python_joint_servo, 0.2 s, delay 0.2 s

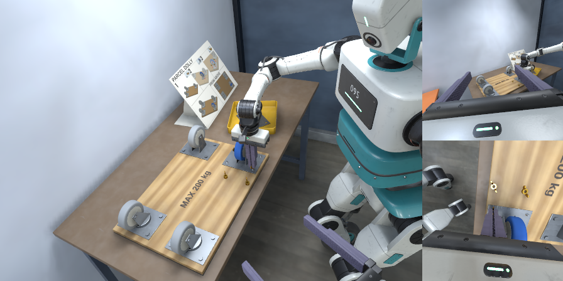R joints 63 40 -75 109 -110 94 10, 417 -163 61, 0 0 -100, 82 -57 0, 3. L joints 10 71 21 81 -34 83 -62, 460 406 427, 46 -89 -7, -89 -46 3, 128. Torso joints 330. Base. Camera 536 686 919, 2 -77 -64, -98 10 -15
right.servo_j([1.107, 0.703, -1.308, 1.899, -1.916, 1.638, 0.169])
right.gripper.move(0.003)
left.servo_j([0.179, 1.234, 0.359, 1.408, -0.602, 1.442, -1.077])
left.gripper.move(0.128)
torso.move(0.330)
base.move(0.000, 0.000, 0.000)

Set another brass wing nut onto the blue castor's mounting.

right.servo_j([1.097, 0.700, -1.315, 1.892, -1.927, 1.626, 0.165])
right.gripper.move(0.000)
